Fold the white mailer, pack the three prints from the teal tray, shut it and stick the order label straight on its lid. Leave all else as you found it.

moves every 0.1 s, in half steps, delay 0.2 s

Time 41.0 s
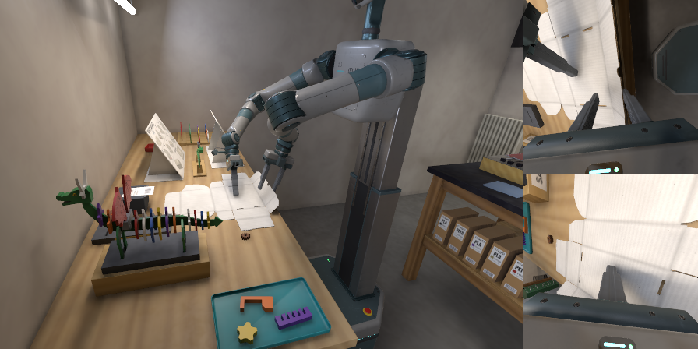C524 R477648523514583445475556579000e497558632 L509636518468594490591533525056e519535449

L423498476e499478487
L426516477
L433532478
L443544482
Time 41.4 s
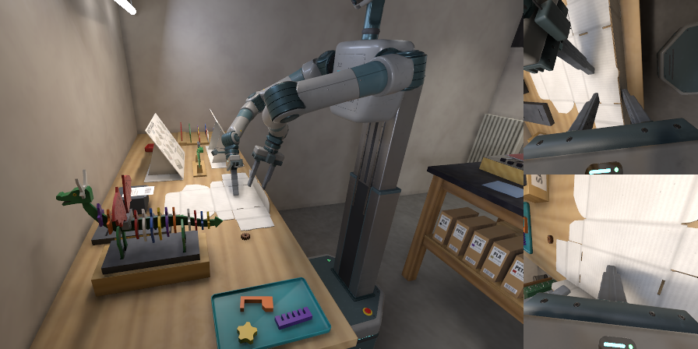C524 R477648523514583445475556579000e497559632 L497632514468594491591533526056e519529446

L456550485
L470552487
L475560489
L480560489
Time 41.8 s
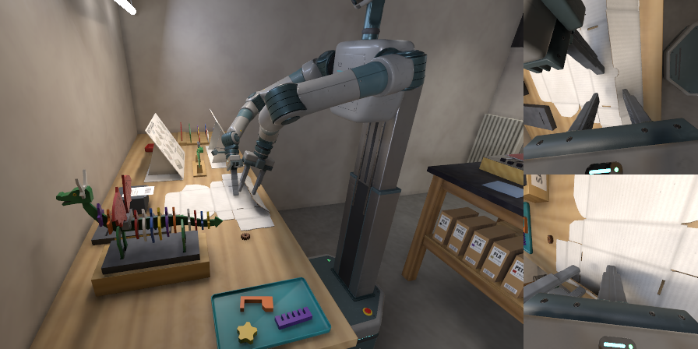C524 R477648523514583446475556579000e497558632 L488638512469595491591533526056e519531446

L482556490
L492532493e501518508
L507486497
L530438504
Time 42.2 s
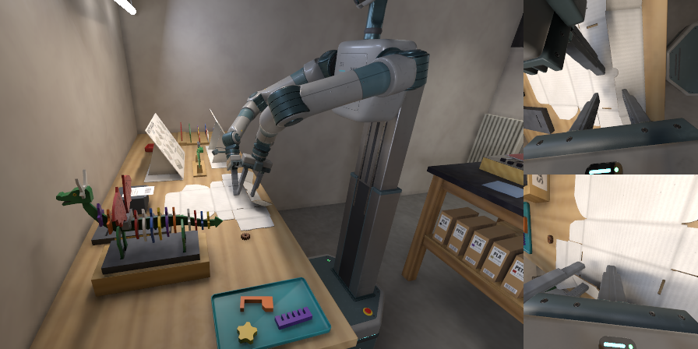C524 R477648523513583445475556579000e497559631 L487641511470595491591531526054e520533446

L553406511
L575406505502492504484
L594434490508480499500e508476465
L606464472513468494482e520500452
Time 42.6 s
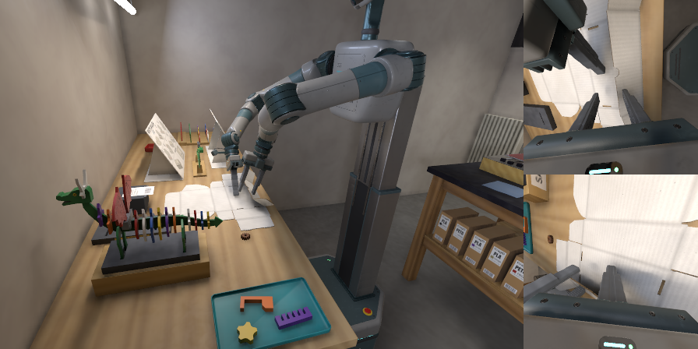C524 R477648523515582445476557579000e497559632 L490635512468594491591533526055e519529445

L612482462514462492500
L613490458516458491486
L609494459516460491500
L594508464521462488500
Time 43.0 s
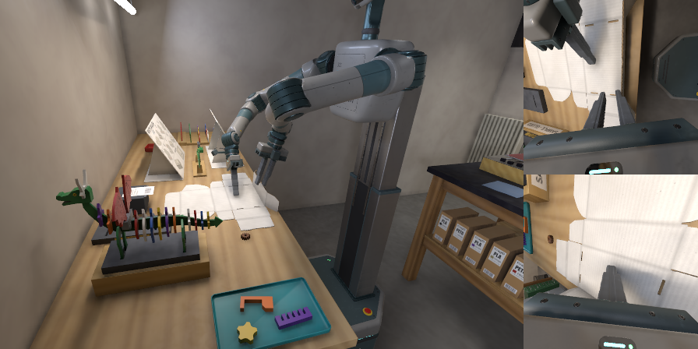C524 R477648523514583445476556579000e497559632 L506626510471595492586530540023e522527438

L570530475526470484500
L542554485531476481500
L522574495533480481500e562544432
L510584498535484480503
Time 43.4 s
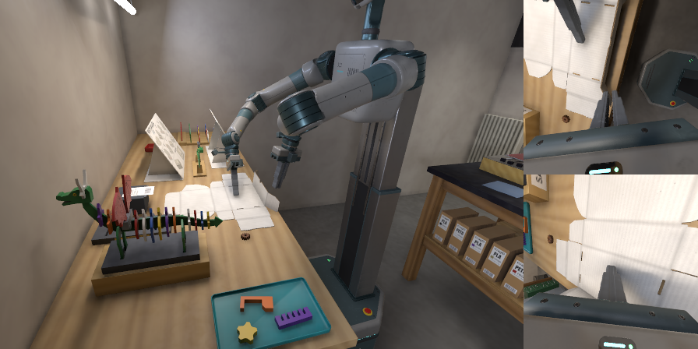C524 R477648523514583445476556579000e497559632 L522627504479598497577519561009e530534426

L504586500537486481503
L490570483532482483497
L470544452522472486500
L442518430512464488500
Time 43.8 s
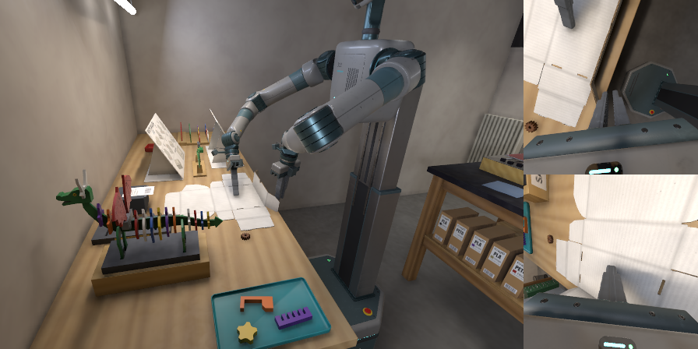C524 R477648523514583446476556579000e497558632 L524640503490598515571497571012e540542415

L418502425507460490500
L402498452505458491500e494480496
L392498494503458492500
L399498539502458490500
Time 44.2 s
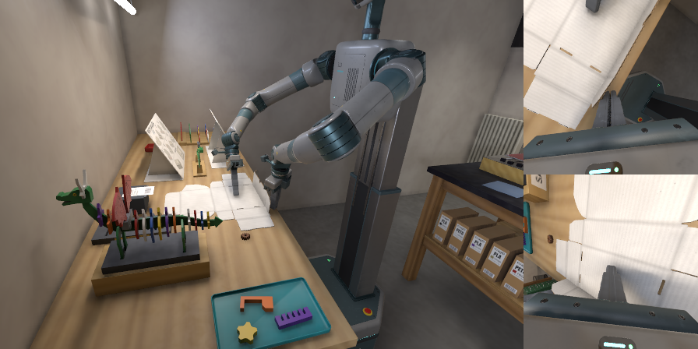C524 R477648523514583446475556579000e497558632 L517646494494597523556484581003e547542408

L417498573502458490500
L452498588502458490500
L498498593503458492500
L522482567503458492500e483518534
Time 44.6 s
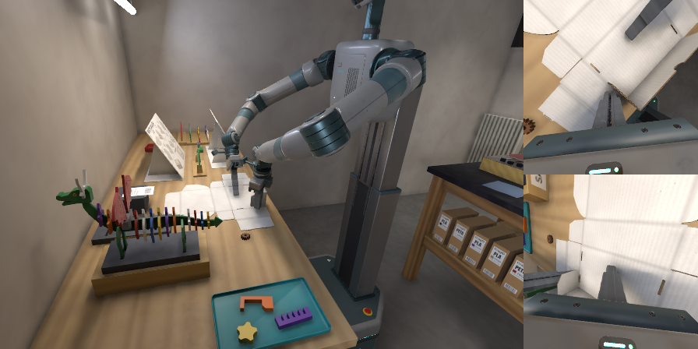C524 R477648523514583446476556579000e497558632 L500646497494597523533480592003e541542415

L516450526503458492500
L499426483503462492500
L486422460501470493500
L486432454502478495500
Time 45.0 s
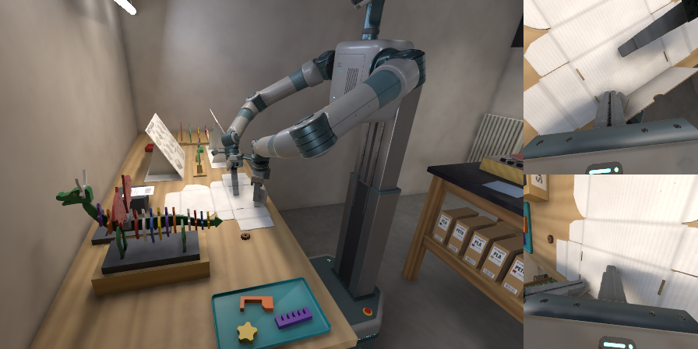C524 R477648523515583445476556579000e497559632 L500643509493597523509477597003e537546422

L483438453502482495500
L487450462503486497500
L491468476
hold
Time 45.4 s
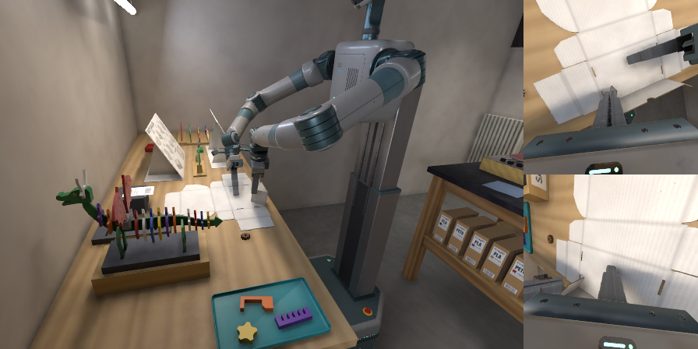C524 R477648523514583446476556579000e497559632 L497631502493597523493477597003e539539415

hold
hold
hold
hold
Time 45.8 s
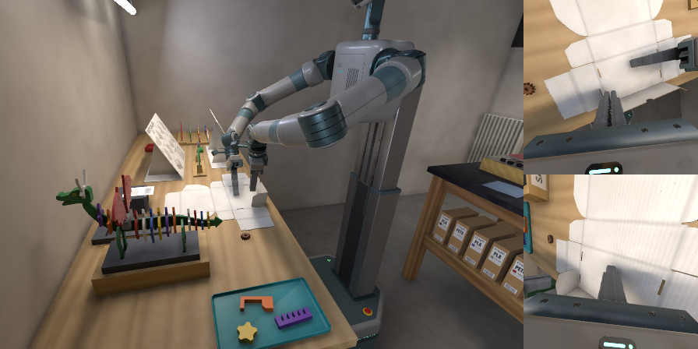C524 R477648523514583446476556579000e497559632 L496627499493597524489476596003e540537413

hold
L504498498
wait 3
L472512471495494498514
L441526443489488494528e482494519
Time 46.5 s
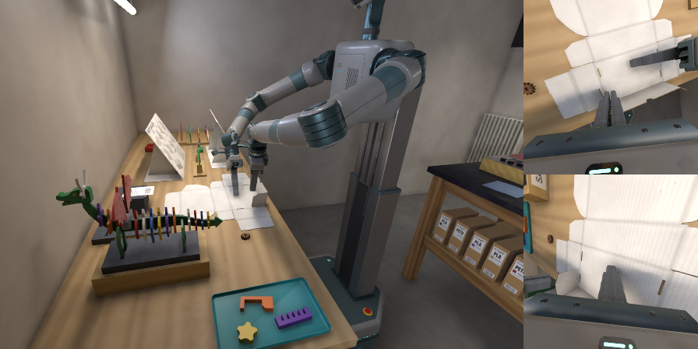C524 R477648523514583446475556579000e497559632 L496627499493597523489476596003e540537413

L413538421486484493500e477494526
L409540416483482492512
L410546418484484494500
L419552427484484494500
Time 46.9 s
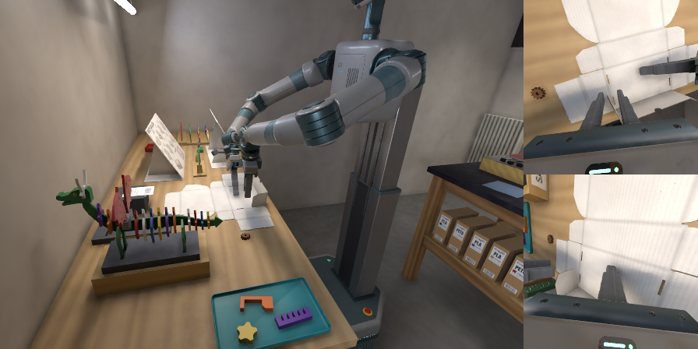C524 R477648523514583446475556579000e497558632 L488631492495598518484481597031e538536415

L442564445
L465568467493494499500
L487562486
L497550497
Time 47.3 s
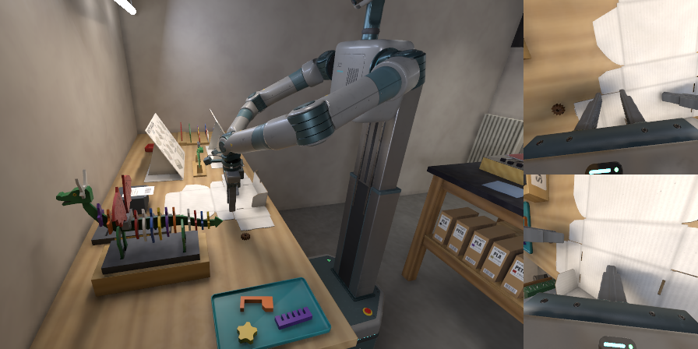C524 R477648523515583446476556579000e497558632 L474639480498599510474490596043e534539421

L498530510
L498514519
L498500519
L499496512
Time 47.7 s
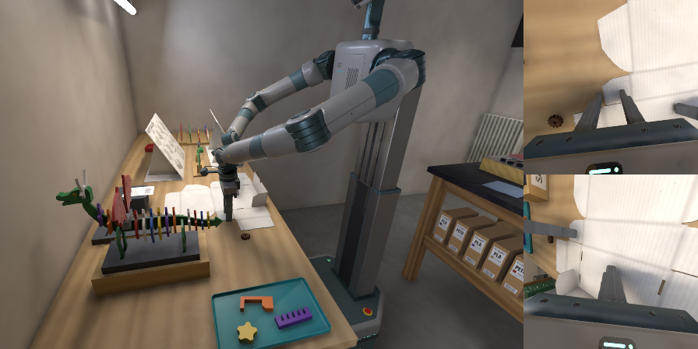C524 R477648523515583446475556579000e497558632 L472649479498600509474491596043e534544425

L500490509e494492505
L500482509
L499472512
L498464514503500501500
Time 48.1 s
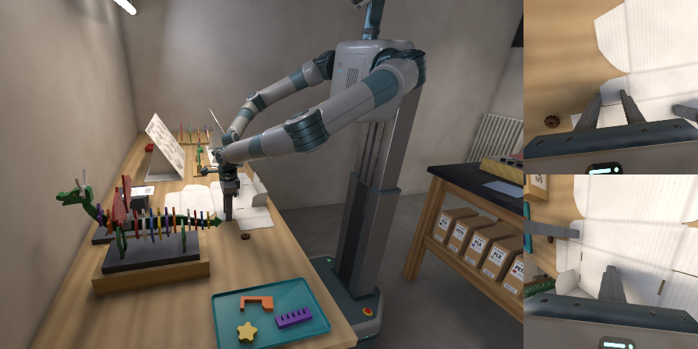C524 R477648523515583446475556579000e497558632 L472649480498600507473492596045e533544427

L497458521
L495454527
L492454536
L489456544
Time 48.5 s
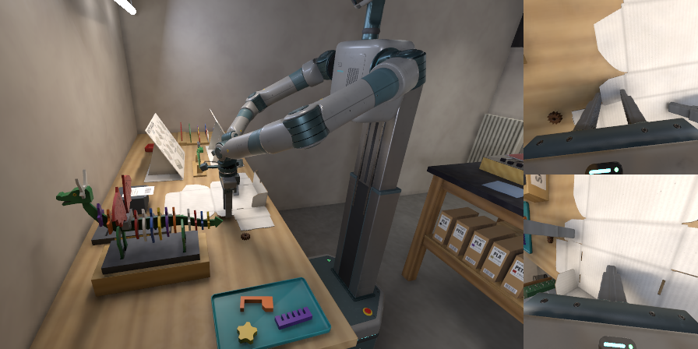C524 R477648523514583446475556579000e497558632 L471644481498600507473493596045e532541426

L488464551
L486470557
L485480559508500503500e481498531
L485490559512500503500e487504525
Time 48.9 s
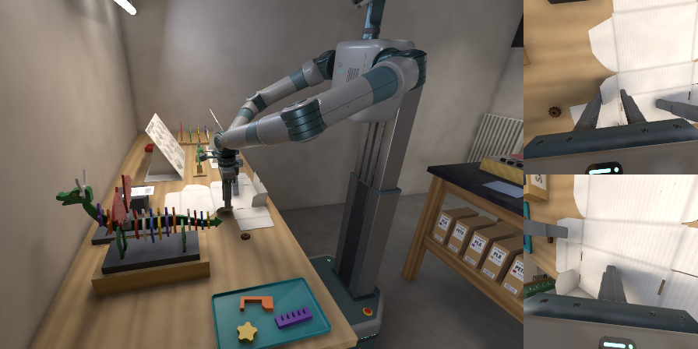C524 R477648523514583446475556579000e497558632 L470636486498600507473493596045e530537428

L485500559517500503500e494514520
L485510559520500504500e499524518
L487524559521500508500
L487534554523500507503
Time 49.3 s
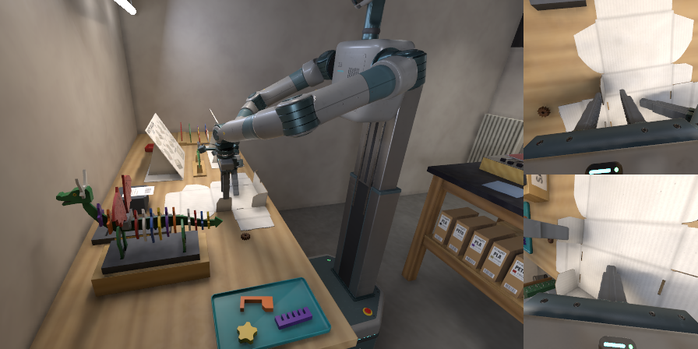C524 R477648523514583445475556579000e497558632 L467632496497599511473489596043e527536432

L490548542525500506503
L492552535525500506500
L496550524521500508500
R512510501 L499540513516500506500
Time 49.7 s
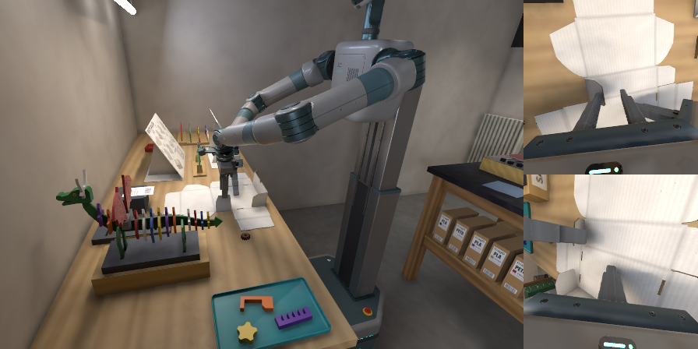C524 R477648523515582445476557579000e497559632 L464637506494597524474475593045e528545435

R504476518 L502496499
R490440542506500499513 L503444488505500502500e502470471
R464424567519500502500 L506402480
R442426579530500508520 L516396486503500501478
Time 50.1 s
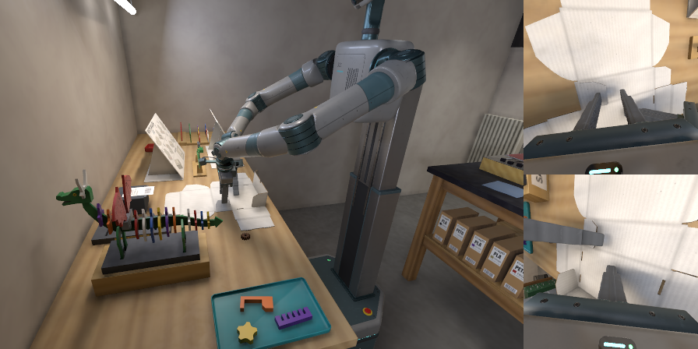C524 R477647523515583446476556579000e497558632 L464643508491594532474467591045e531549435

R429450585542500510500e461424491 L540438519512500503500
R421466587547502512513 L562492555525500506472
R415474585548502513500 L582538584535502508500
R417482584548502513506 L581558586537500509495
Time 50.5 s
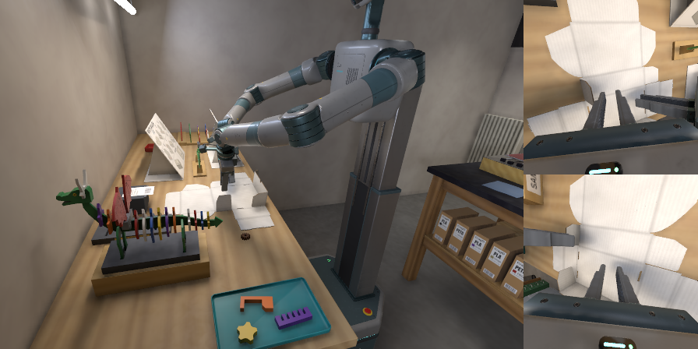C524 R469636535512590458474544586026e494547637 L466628506490593534474464590023e532541426

R427508586541502512500 L564576568527500507500e544584504
R441532584533502509500 L539590542518500505500e531572519
R465538562520502506500 L517588519
L508574507
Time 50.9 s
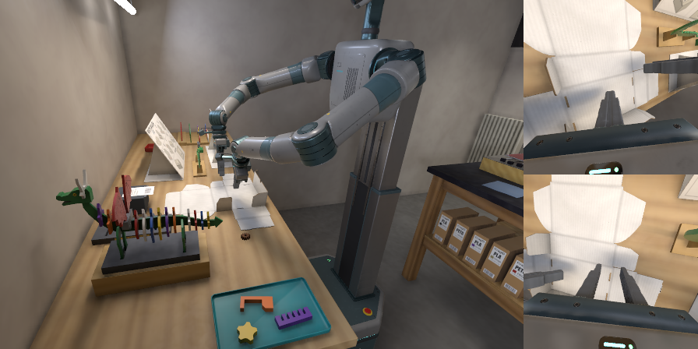C524 R455633550505598483473518595045e488538633 L478636520486585551477447582000e540553423

L503544501
hold
hold
R499500498
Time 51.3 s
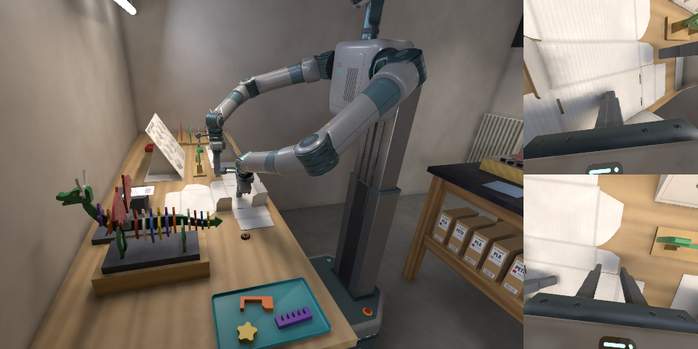C524 R450638558502600491474509596045e488538632 L480648522485583554478443580000e543561426

hold
hold
hold
hold
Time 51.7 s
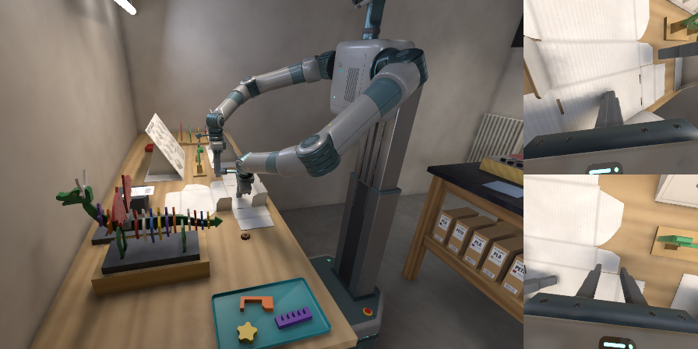C524 R450638557502600491474509596045e488539632 L480648522484582555478443579000e543561427

R498500501
hold
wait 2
R500526500
R501552502
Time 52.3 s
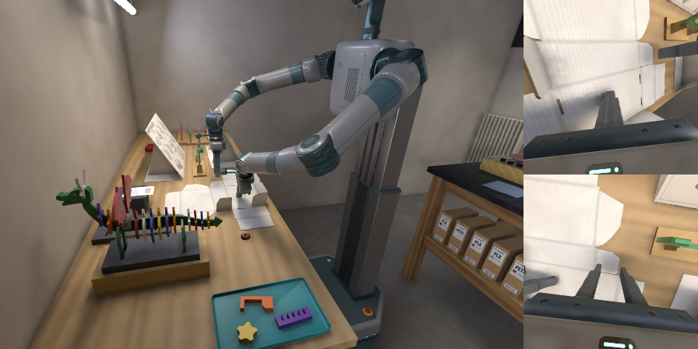C524 R450638558502600491474509596045e488539632 L480648522484582555478443579000e543561427

R501564502
R500554500
R502532490
R505514482
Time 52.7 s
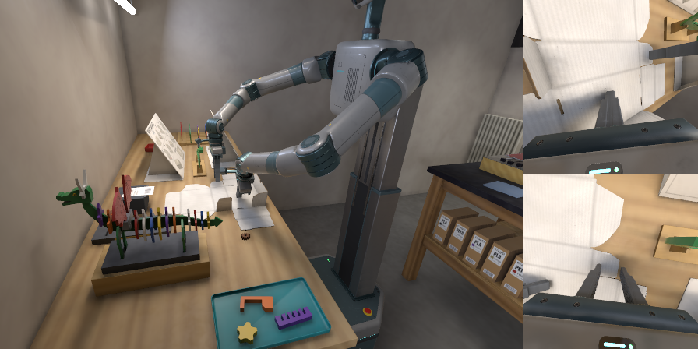C524 R450646558502600491474509596045e489542630 L480648522484582555478443579000e543561427

R506500480
R505498482
R504490489
R504482489
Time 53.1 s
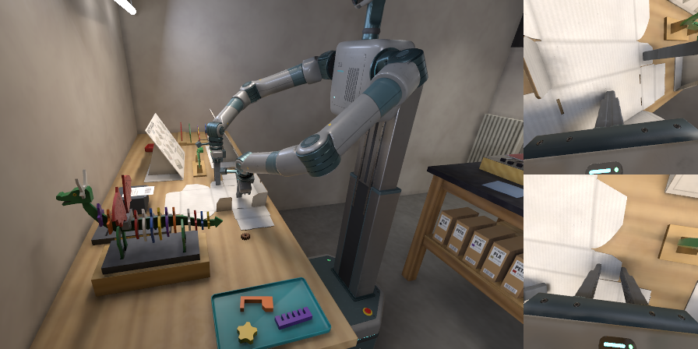C524 R450649556502600492474508596046e489544627 L480648522484582555478443579000e543561427

R505472487
R505464482
R507458477
R508454470
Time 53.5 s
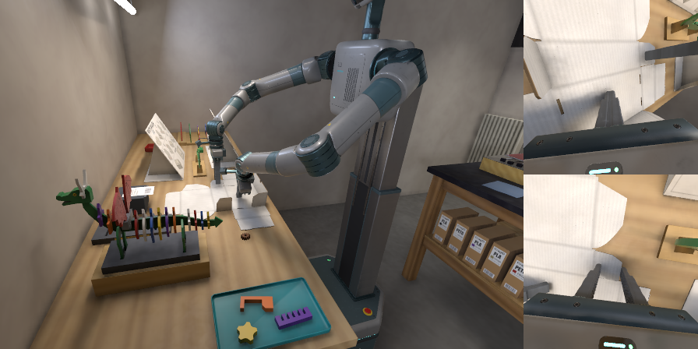C524 R450646556502600493474508596047e488543628 L480648522484582555478443579000e543561427

R511454462
R512456455
R515462447
R516470442
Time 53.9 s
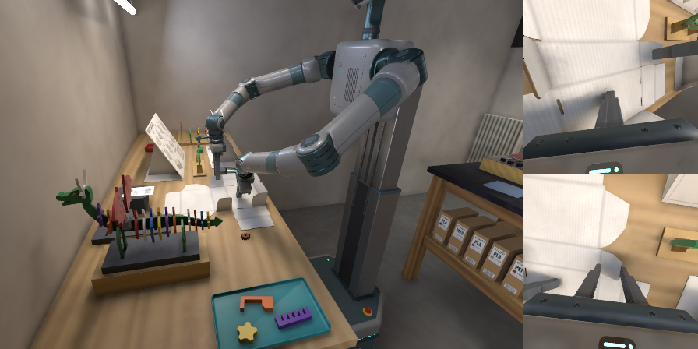C524 R451639553502600493474507596047e487540628 L480648522484582555478443579000e543561427

R518480439493500499500
R518490437488500497500
R518500437483500497500
R518512437480500496500
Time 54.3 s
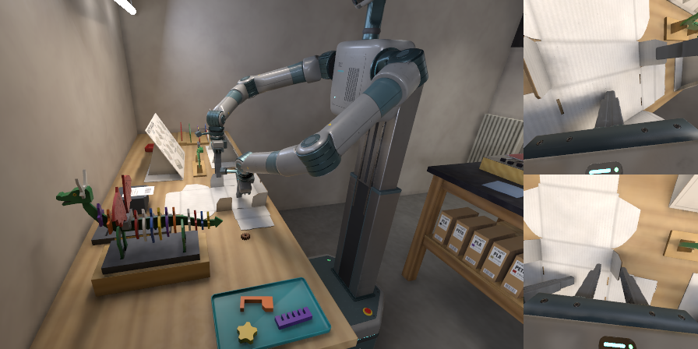C524 R453633545502600492474508596046e485538624 L480648522484582555478443579000e543561427

R517524440478500495500
R515536445477500493500
R511548456475498494500
R509552463475500494500
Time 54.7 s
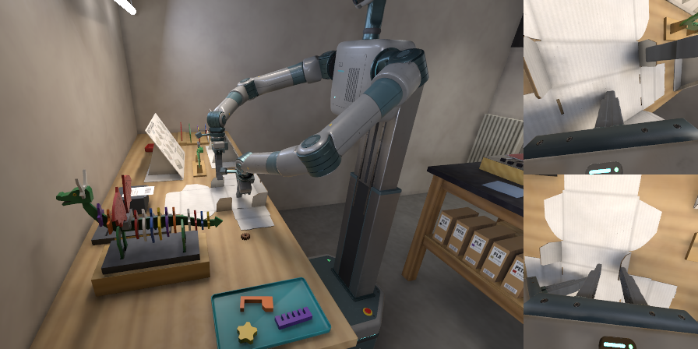C524 R456633534505598482474518595044e485540621 L480648522484582555478443579000e543561427

R508548474479500497500
R507544486486500498500
R499516498501500502500
R492486512517500503500e482474475
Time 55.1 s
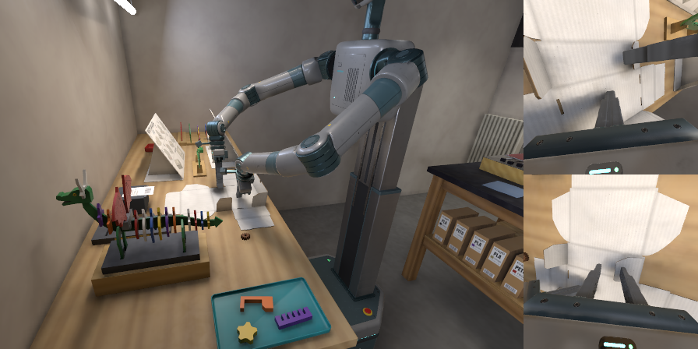C524 R458642528508595470475531592045e488548620 L480648522484582555478443579000e543561427

R484462527531500501500
R479456540537498494497
R477468550537498490500
R477484556532498488500
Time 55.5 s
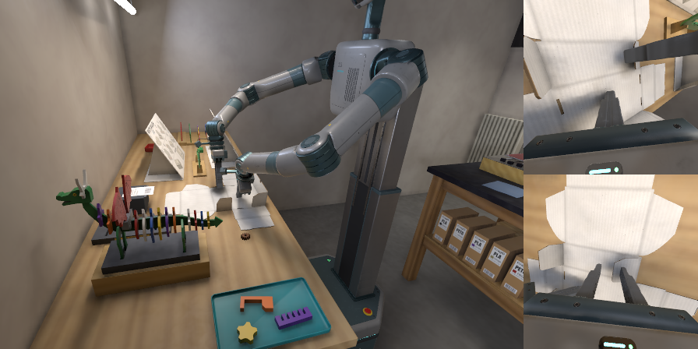C524 R456640531508597479475522594044e486546618 L480648522484582555478443579000e543561427

R478494558530498489500
R480500557526498490484
R485500544519498494500
R492500530
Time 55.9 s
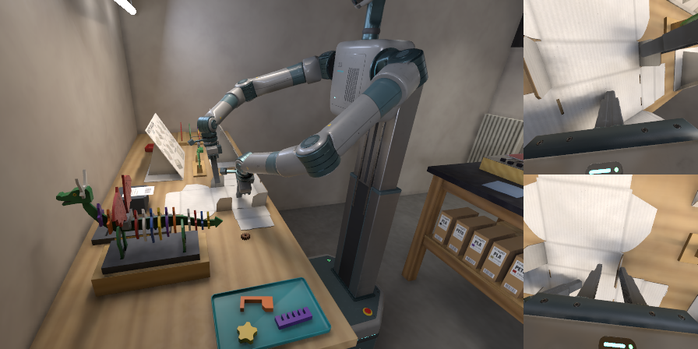C524 R452637540514599498475506597029e483540611 L480648522484582555478443579000e543561427

hold
R499500507502500499500
R501500502
R500500500500500500474
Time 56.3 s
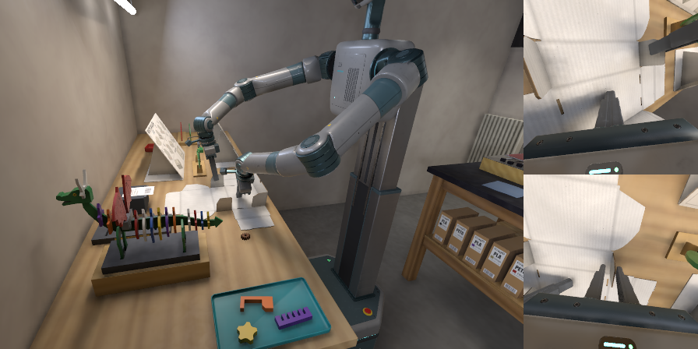C524 R450637545516599504474500597026e482539609 L480648522484582555478443579000e543561427

hold
hold
R502500499500500500500
hold
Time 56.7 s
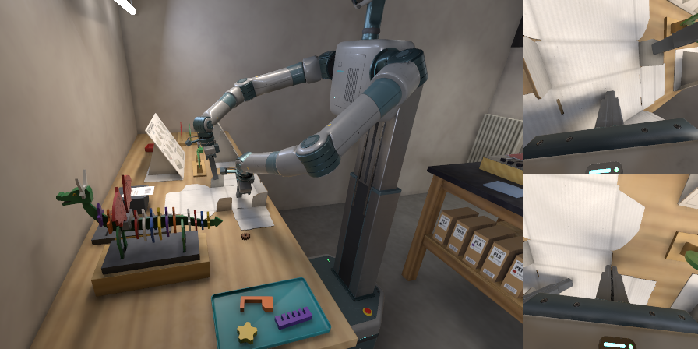C524 R450637545517599504474500597002e482539609 L480648522484582555478443579000e543561427

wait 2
R520488504496500511500
R537480509495500522500
R556476516492500530500
R568480520491500528500
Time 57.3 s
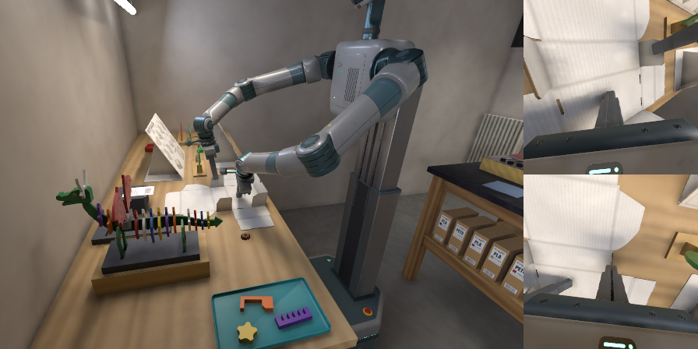C524 R450637545515599504474500596002e482539609 L480648522484582555478443579000e543561427

R572490518490500526500
R575502516492498526500
R573518515493496527500
R570532514494496525500
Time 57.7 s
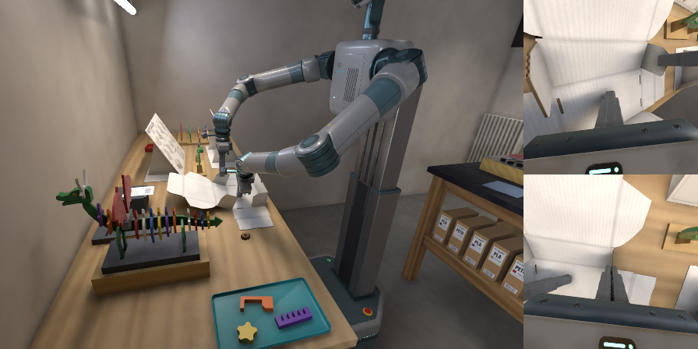C524 R458634548494600499475500597003e485536625 L480648523485582555478443579000e543561426

R558550511496496520500
R543564507497496512500
R526574504
R513578501
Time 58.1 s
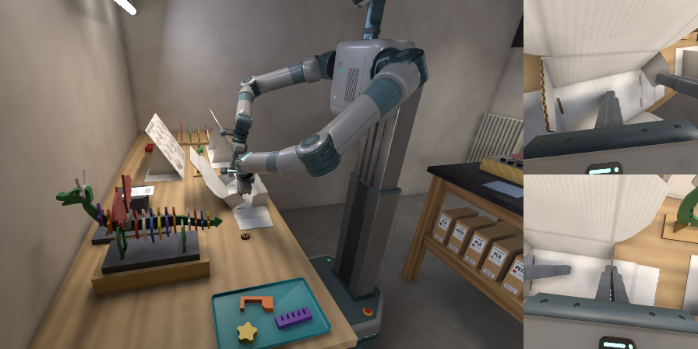C524 R468636550477597494475500597003e489540633 L480648523485582555479443579000e543561427

R501564497
hold
hold
hold
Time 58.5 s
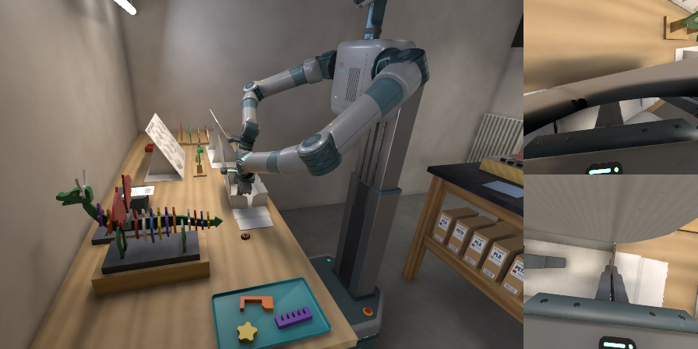C524 R473645551474596493474500597003e492546633 L480648523484582555479443579000e543561427

R497512497
hold
L510496489
L520460476
L530422460497500497510
